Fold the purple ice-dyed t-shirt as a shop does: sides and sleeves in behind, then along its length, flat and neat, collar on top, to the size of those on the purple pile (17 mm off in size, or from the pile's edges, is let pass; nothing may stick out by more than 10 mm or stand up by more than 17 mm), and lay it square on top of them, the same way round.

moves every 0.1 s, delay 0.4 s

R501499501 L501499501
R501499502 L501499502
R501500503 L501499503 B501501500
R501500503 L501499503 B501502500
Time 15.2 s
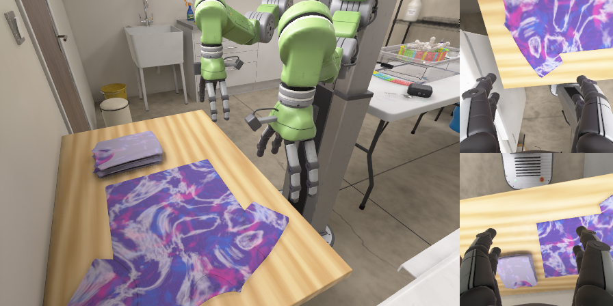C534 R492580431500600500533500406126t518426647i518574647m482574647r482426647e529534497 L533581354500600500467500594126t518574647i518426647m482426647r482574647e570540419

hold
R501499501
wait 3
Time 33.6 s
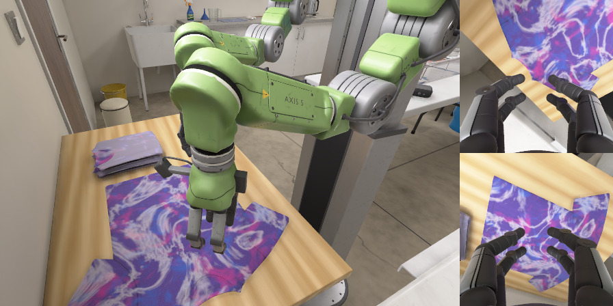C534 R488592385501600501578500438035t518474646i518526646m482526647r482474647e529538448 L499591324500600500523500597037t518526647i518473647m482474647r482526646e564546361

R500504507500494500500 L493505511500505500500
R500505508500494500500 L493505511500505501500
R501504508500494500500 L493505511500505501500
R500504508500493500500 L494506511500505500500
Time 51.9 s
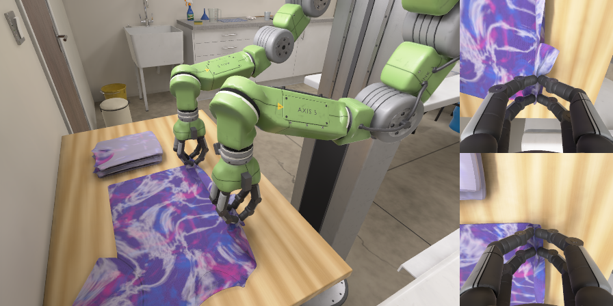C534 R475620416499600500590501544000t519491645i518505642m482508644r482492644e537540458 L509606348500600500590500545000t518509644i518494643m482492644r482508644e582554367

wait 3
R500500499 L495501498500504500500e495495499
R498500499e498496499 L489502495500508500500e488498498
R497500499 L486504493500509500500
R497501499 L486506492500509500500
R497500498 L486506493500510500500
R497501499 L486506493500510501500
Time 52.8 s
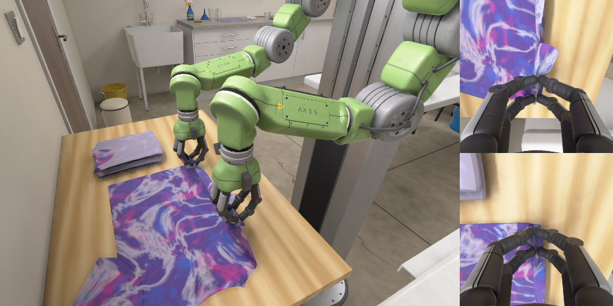C534 R475620416499600500590501544000t519491645i518505642m482508644r482492644e537540458 L508606348500600500590500543000t518509644i518494643m482492644r482508644e582553367

R497501499 L487508494500509501500
R498501499 L488509494500508500500
R498501499 L488509494499509500500
R498502499 L488510493499509500500
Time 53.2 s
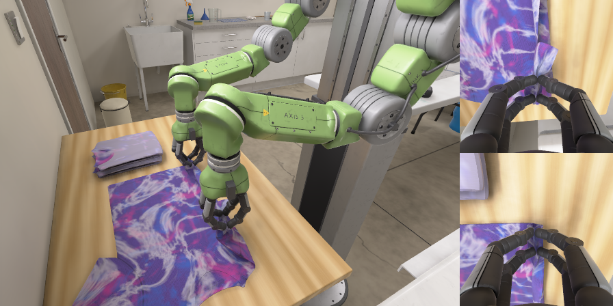C534 R473621416500600500590501544000t519491645i518505642m482508644r482492644e536540457 L502608344501600500595499530000t518509644i518494643m482492644r482508644e575554366

R498502499 L488510494500508501500
R498502499 L489510495500507501500
R498502499 L490510495500507500500
R499502499 L490510495500507500500
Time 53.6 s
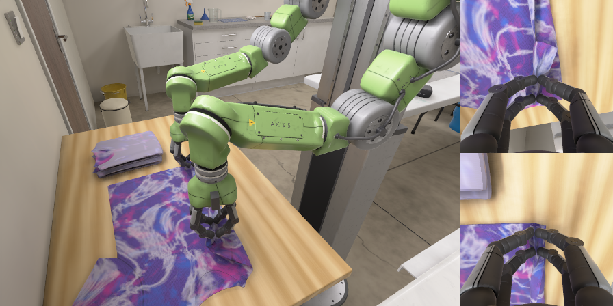C534 R472621415499600500590501544000t519491645i518505642m482508644r482492644e535540457 L497612342501600500598499518000t518509644i518494643m482492644r482508644e570556364

R499502499 L490510495500507500500
R499502500 L491510495500507501500
R499501500 L492509496499506501500
R499501500 L493508496499506501500
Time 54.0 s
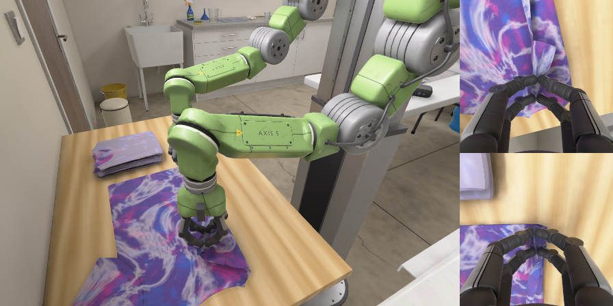C534 R471622414499600500590501544000t519491645i518505642m482508644r482492644e534541456 L492617339500600500600500507000t519509644i518494643m482492644r482508644e565558362

R499501499 L493507497500505500500
R499501500 L495507497500504500500
R500501500
L499501500
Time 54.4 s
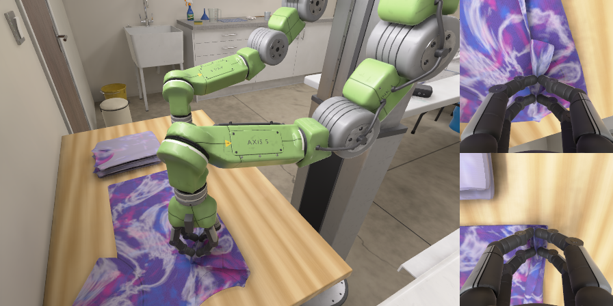C534 R470623414500600500590501544000t519491645i518505642m482508644r482492644e533541455 L488621337500600500600500497000t519509644i518494643m482492644r482508644e561559361

hold
hold
hold
L501499500
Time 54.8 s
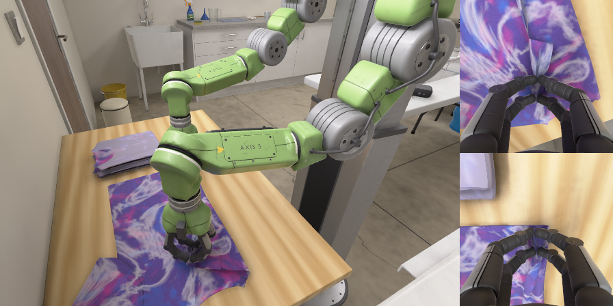C534 R469624414500600500590501544000t519491645i518505642m482508644r482492644e532542455 L485624335500600500600500491000t519509644i518494643m482492644r482508644e558560360

hold
hold
hold
hold
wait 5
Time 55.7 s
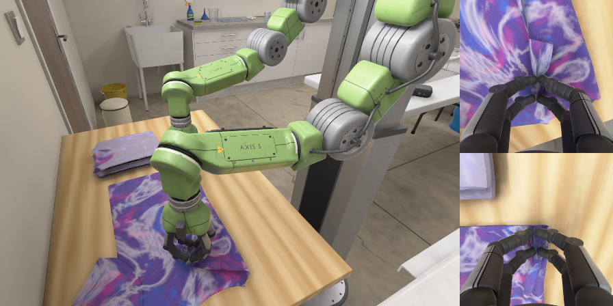C534 R469624414499600500590501544000t519491645i518505642m482508644r482492644e532542455 L485624335500600500600500492000t519509644i518494643m482492644r482508644e558560360

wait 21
Rt500520489i500476487m500472484r500527484 Lt500481490i500525486m500526485r500474485
Rt500509495i500491496m500487494r500512494 Lt500492497i500510496m500512495r500488495
Rt500497500i500506503m500503501r500497501 Lt500503502i500495503m500497502r500503502
Rt500495501i500510504m500507502r500493502 Lt500506502i500490504m500493503r500507503
Rt500494502i500512505m500508503r500491503 Lt500506502i500489504m500492503r500508503
Rt500496501 Li500492502
Ri500503501m500502501r500497501 Lt500501500i500497500m500498500r500503500
Rm500501500
R500500500t500498500i500502499m500503499r500498499 L500500500t500503500i500498500m500497500r500503500
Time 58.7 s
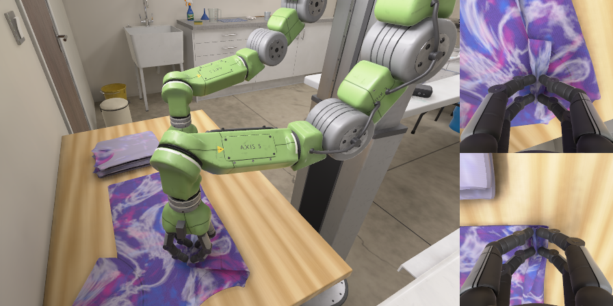C534 R469624414499600500590501544007t519487646i518511645m482511645r482489645e532542455 L485624335500600500600500491008t519513646i518489646m482489646r482511646e558560360

R498500499t500499501i500501500m500501500r500499500 L498501501t500501500i500499500m500499500r500501500
R497500499t500495500i500505500m500505500r500495500 L497501501t500506500i500495500m500494500r500505500
R496500498t500499500i500501500m500501500r500499500 L496501501t500501500i500499500m500499500r500501500
R496501498t500494500i500506500m500506500r500495500 L496500501t500506500i500494500m500494500r500506500
R496500498r500496500 L495500501i500496500
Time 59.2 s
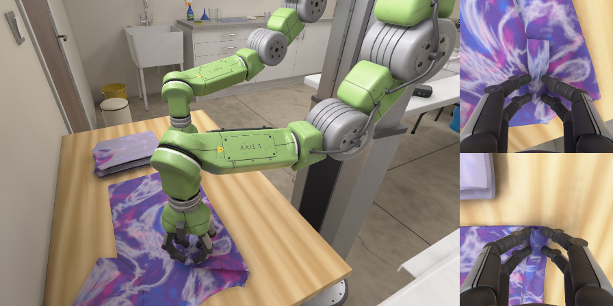C534 R469624414499600500590501544015t519484646i518516647m482516647r482484647e532542455 L485624335500600500600500491016t519515647i518484647m482485646r482516646e558560360

R497500499
hold
hold
L500499500
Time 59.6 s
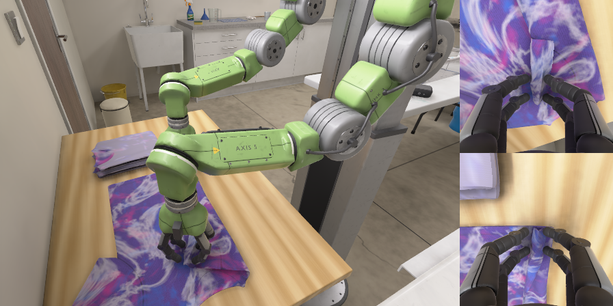C534 R468624413500600500590500544022t519481647i518519647m482519647r482481647e530542454 L483624336500600500600500491023t519519647i518481647m482481647r482519647e556559360

hold
hold
hold
R502499500
hold
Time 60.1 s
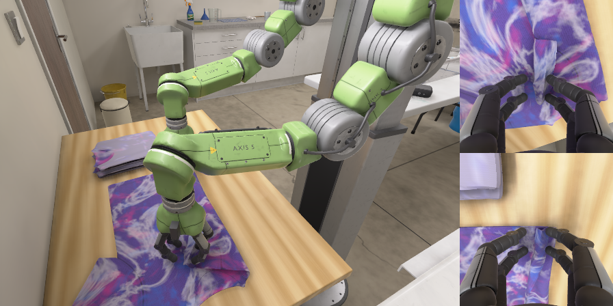C534 R467624412499600500590501544030t519477647i518523647m482523647r482477647e530542453 L482624336500600500600500491030t519523647i518477647m482477647r482523647e555559359

R501499501
hold
hold
hold
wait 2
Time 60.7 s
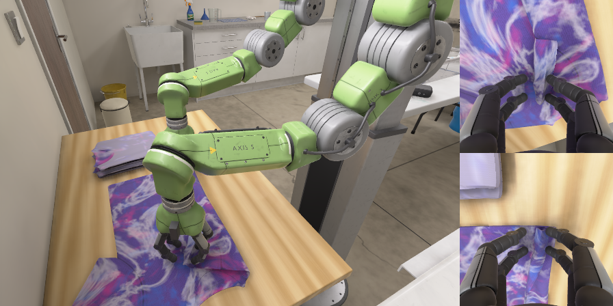C534 R467624412499600500590501544030t519477647i518523647m482523647r482477647e530542453 L482624336500600500600500491030t519523647i518477647m482477647r482523647e555559359

R499500499 L499500501
R497501498 L497501501
R496501498 L495501501
R494500498 L494501501
R493499497 L493500501
R493499496 L493500501
R494500497 L492500501
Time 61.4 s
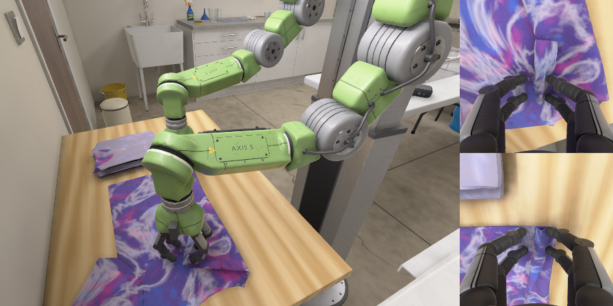C534 R466625412500600500590501544030t519477647i518523647m482523647r482477647e529542453 L481625336500600500600500492030t519523647i518477647m482477647r482523647e555559359

R494499497 L493500502
R494499497 L493499502
R494499497 L494499501t500499500r500499500
Re496504498 L496500501e496498499
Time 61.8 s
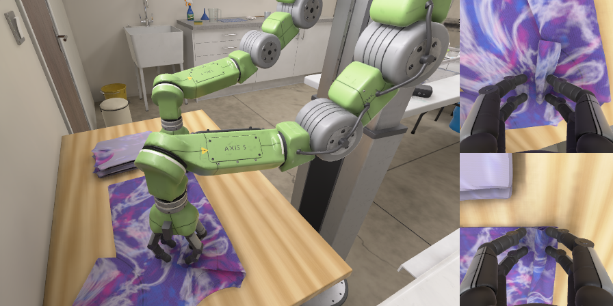C534 R463625411500600500590501544030t519477647i518523647m482523647r482477647e527543451 L478625336500600500600500492030t519523647i518477647m482477647r482523647e552559359

hold
hold
hold
L501499500
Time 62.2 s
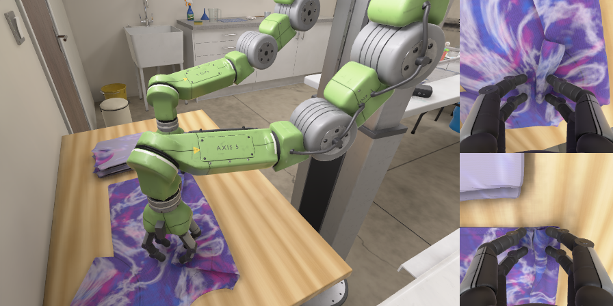C534 R461625409500600500590500544030t519477647i518523647m482523647r482477647e524543450 L475625336500600500600500491030t519523647i518477647m482477647r482523647e549558358

hold
R500500500
hold
hold
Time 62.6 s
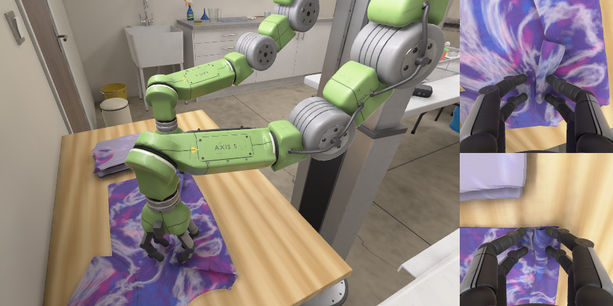C534 R460625409500600500590501544030t519477647i518523647m482523647r482477647e524544450 L474625336500600500600500491030t519523647i518477647m482477647r482523647e548558358

R502499501 L503500500
R504499502 L505500500
R505499502 L507499500t499501500
R506500503 L508499500
R506500503 L508499500
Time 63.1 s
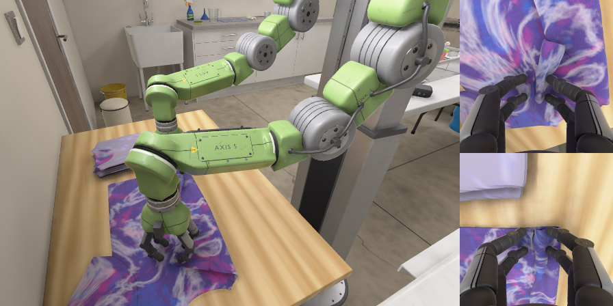C534 R460625409499600500590501544030t519477647i518523647m482523647r482477647e524544450 L474625336500600500600500491029t519523647i518477647m482477647r482523647e548558358

R506500503 L508500499
R505499502 L508500499t501500500
R505499502 L507500500
R505500503 L507499500
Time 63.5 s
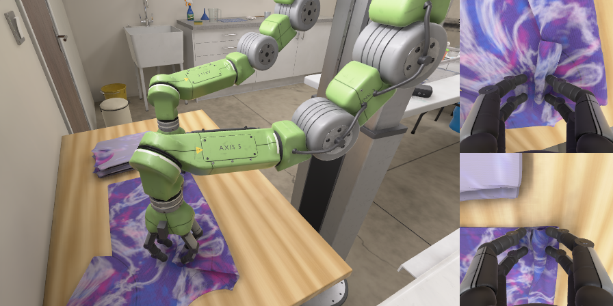C534 R462625410499600500590501544030t519477647i518523647m482523647r482477647e525544451 L477625336500600500600500492030t518523647i518477647m482477647r482522647e551558358

R505500502 L506500500
hold
hold
L501499500
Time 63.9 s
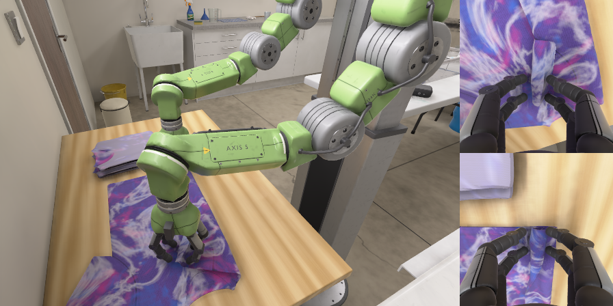C534 R464625411499600500590501544030t519477647i518523647m482523647r482477647e527544452 L479625336500600500600500491030t518523647i518477647m482477647r482522647e553559359

hold
R501499501
R501497501 L500498500
R500496500 L500496501
R499494500 L500494501
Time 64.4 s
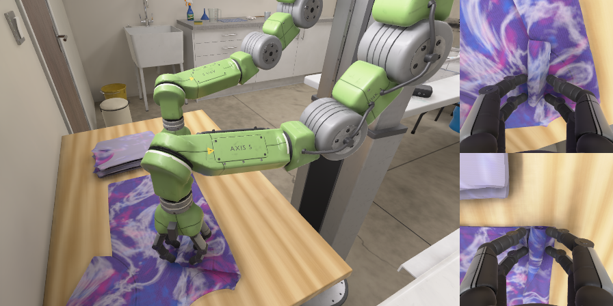C534 R465625411499600500590501544030t519477647i518523647m482523647r482477647e528544452 L481625336500600500600500491030t519523647i518477647m482477647r482522647e554559359

R499493500 L500493501
R500494500 L499493500
R500495500t500504500i500496500m500497500r500503500 L500495501t500497500i500503500m500503500r500497500
R501497500t500509500i500491500m500491500r500509500 L502497502500501501500t500491500i500509500m500509500r500492500
R503498501500500501500t500512500i500488500m500488500r500512500 L504498503t500488500i500512500m500512500r500488500
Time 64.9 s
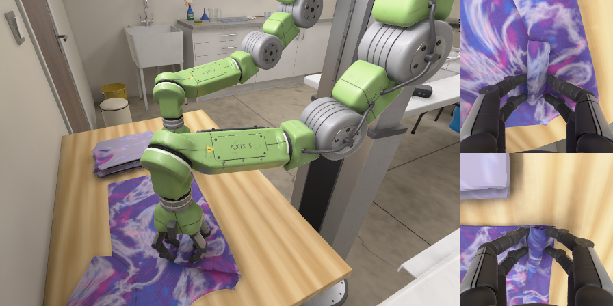C534 R464623411499600500590501544030t519477647i518523647m482523647r482477647e528543452 L481624336500600500600500492030t519523647i518477647m482477647r482522647e554559359

R505499501499500502500t500504498i500494498m500495498r500506498 L505499504501502502500t500496499i500506498m500506498r500494498
R506499501499500502500t500513495i500481493m500482493r500518493 L506499505501502503500t500487495i500519492m500519492r500481492
R507500501499500503500t500503500i500497500m500496500r500503500 L507500506500502503500t500497500i500503500m500503500r500497500
R507500501498500503500t500508498i500489497m500489497r500511497 L507500507500502503500t500492498i500511497m500510497r500490497
